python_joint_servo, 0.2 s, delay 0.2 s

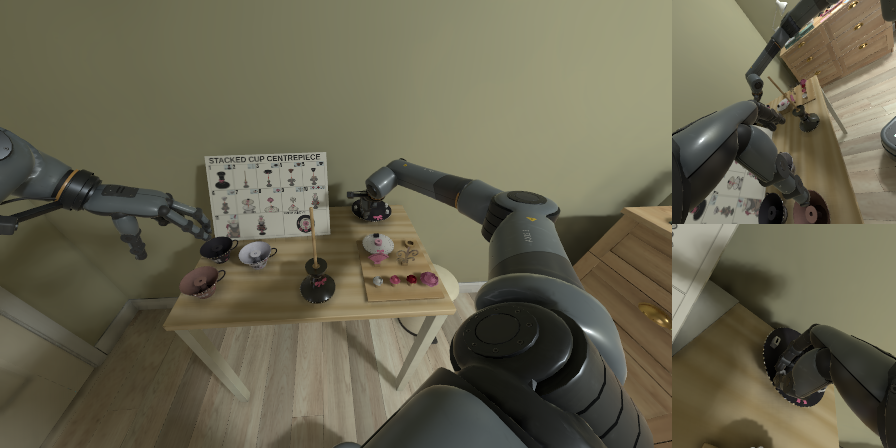R joints 42 80 -48 67 -114 49 -141, 638 -532 797, 2 -2 -100, 84 -54 3, 2, tips 17 37 123, 24 57 124, 6 56 124, -13 42 57. L joints 68 47 -36 91 113 -85 -43, 564 36 1004, -2 -14 -99, 19 97 -14, 96, tips 17 13 122, 29 -106 123, 6 -107 125, -13 -40 67. Torso joints 538. Base. Head -34 39. Camera 122 -49 1305, 65 -44 -62, -56 -83 0
right.servo_j([0.741, 1.389, -0.837, 1.173, -1.996, 0.853, -2.458])
right.gripper.move(0.002)
right.move_thumb(0.017, 0.037, 0.123)
right.move_index(0.024, 0.057, 0.124)
right.move_middle(0.006, 0.056, 0.124)
right.move_ring(-0.013, 0.042, 0.057)
left.servo_j([1.188, 0.812, -0.636, 1.590, 1.964, -1.481, -0.756])
left.gripper.move(0.096)
left.move_thumb(0.017, 0.013, 0.122)
left.move_index(0.029, -0.106, 0.123)
left.move_middle(0.006, -0.107, 0.125)
left.move_ring(-0.013, -0.040, 0.067)
torso.move(0.538)
base.move(0.000, 0.000, 0.000)
head.move(-0.592, 0.673)

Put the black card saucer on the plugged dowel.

right.servo_j([0.769, 1.547, -0.796, 1.450, -1.975, 0.984, -2.356])
right.gripper.move(0.000)
right.move_thumb(0.018, 0.052, 0.117)
right.move_index(0.023, 0.048, 0.121)
right.move_middle(0.006, 0.047, 0.120)
right.move_ring(-0.013, 0.043, 0.057)
left.move_ring(-0.013, -0.040, 0.068)
